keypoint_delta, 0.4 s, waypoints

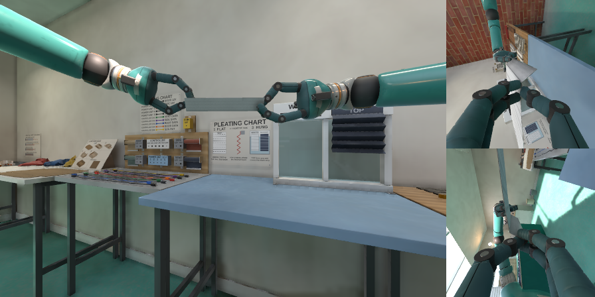R 91 -100 398, -99 12 4, 13 98 13, 0, tips 0 -2 143, 12 3 145, -12 3 144. L -88 -122 429, 95 30 7, -30 92 24, 0, tips 0 6 144, 12 -7 145, -12 -6 145. Base. Head 0 0. Camera 983, 0 0 100, 100 0 0

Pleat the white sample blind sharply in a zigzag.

R502507497500502499500502497t500527481i500475484m500479487 L500530523500488429500492459t500471479i500524487m500524487 B500500500
